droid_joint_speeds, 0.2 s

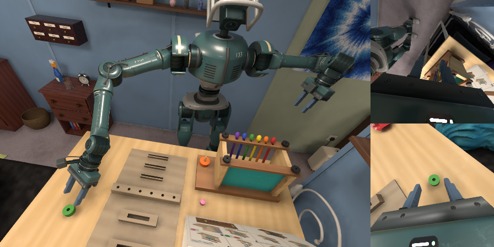R joints 83 65 -111 66 -129 40 75, 571 -619 78, 49 -47 -73, -70 -72 -1, 58. L joints 101 83 -78 122 112 -100 -41, 334 324 294, 2 -20 -98, 99 11 -1, 39. Torso joints 508. Base. Camera 869 -304 719, -71 15 -69, 12 99 9

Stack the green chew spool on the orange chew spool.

[-0.13, -0.12, 0.00, -0.24, 0.07, -0.15, -0.04, 0.47, 0.00, -0.01, 0.00, -0.01, 0.00, 0.00, 0.00, 0.64, 0.000, 0.000, 0.000, 0.00]
